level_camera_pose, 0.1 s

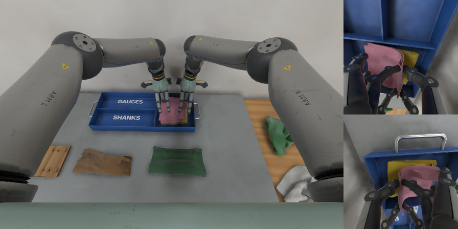R 62 599 525, -15 99 -8, 1 -8 -100, 0, tips 0 -10 144, 23 88 140, 0 8 145, -23 78 145. L -37 600 526, 16 98 -8, 0 8 100, 0, tips 0 11 143, 23 -78 145, 0 -6 144, -23 -78 145. Base. Head 0 54. Camera 671, 0 82 58, 100 0 0
R516650381485599492501492400000t500500500i500500500m500500500r500500500 L491650381516598492500508600000t500500500i500500500m500500500r500500500 B500500500 E500500

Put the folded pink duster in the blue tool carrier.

R516650382485599492501492400000t500505498m500493496 L491650382516599493500507600000t500490496i500499500m500514493r500499500 E499500
